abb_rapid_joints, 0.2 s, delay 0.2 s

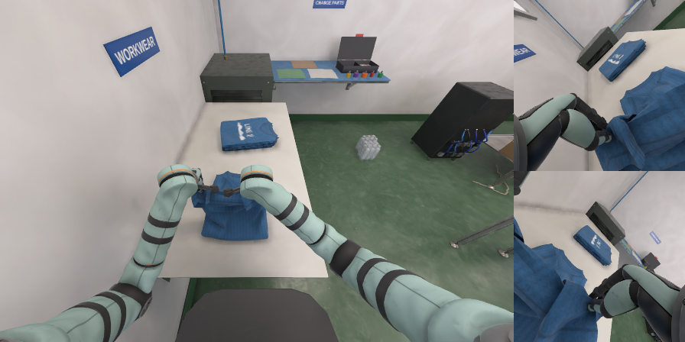R joints 37 4 -40 105 35 -125 95, 467 5 210, 10 -2 -99, 99 -6 10, 0, tips 12 30 105, 18 42 105, 3 42 106. L joints 19 13 -14 122 35 -120 72, 466 197 210, 10 2 -99, -97 -21 -11, 1, tips 12 -26 105, 18 -38 104, 3 -40 105. Torso joints 357. Base. Head 0 45. Camera 100 1 688, 68 0 -73, 0 -100 0
T_ROB_R: MoveAbsJ [37.1,3.7,-40.0,104.7,35.5,-125.2,94.7], vmax, fine, tool0;
T_ROB_R: g_MoveTo 0.0;
T_ROB_R: Set_thumb [12.1,29.5,104.9];
T_ROB_R: Set_index [18.1,41.6,105.3];
T_ROB_R: Set_middle [3.1,42.3,105.6];
T_ROB_L: MoveAbsJ [18.9,12.8,-13.5,122.0,35.4,-120.5,72.0], vmax, fine, tool0;
T_ROB_L: g_MoveTo 0.6;
T_ROB_L: Set_thumb [11.8,-26.2,104.5];
T_ROB_L: Set_index [17.9,-38.4,104.2];
T_ROB_L: Set_middle [3.5,-40.4,105.2];
Set_torso [357.1];
Set_base [0.0,0.0,0.0];
Set_head [-0.1,44.9];

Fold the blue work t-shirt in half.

T_ROB_R: MoveAbsJ [37.7,4.1,-39.9,103.5,35.7,-124.1,94.3], vmax, fine, tool0;
T_ROB_R: Set_thumb [19.7,72.8,76.3];
T_ROB_R: Set_index [13.6,12.7,86.3];
T_ROB_R: Set_middle [5.0,26.0,95.3];
T_ROB_L: MoveAbsJ [19.5,13.0,-13.5,120.7,35.4,-119.7,71.8], vmax, fine, tool0;
T_ROB_L: g_MoveTo 0.0;
T_ROB_L: Set_thumb [18.8,-70.1,77.5];
T_ROB_L: Set_index [13.1,-11.0,84.8];
T_ROB_L: Set_middle [4.7,-26.2,95.9];
Set_base [-0.7,0.0,0.0];
Set_head [-0.1,44.8];
